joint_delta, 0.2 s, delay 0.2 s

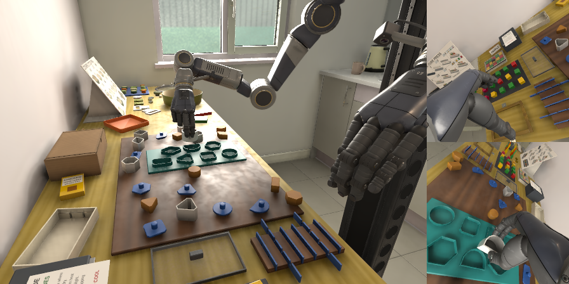R joints 34 36 -14 73 47 -105 -80, 501 -290 960, 0 0 -100, 34 94 1, 28, tips 15 24 124, 24 67 125, 6 67 125, -10 42 56, -22 42 51. L joints 71 48 -61 123 43 -98 21, 432 286 1099, 0 0 -100, -100 0 0, 96, tips 15 12 123, 21 -106 124, 4 -106 125, -13 -107 122, -28 -104 102. Torso joints 687. Base. Camera 745 477 1278, -36 -84 -41, -92 40 -1

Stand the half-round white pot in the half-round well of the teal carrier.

R529518476422506467354485t501513497i499494499m500493498r500499501l501499501 B500500500
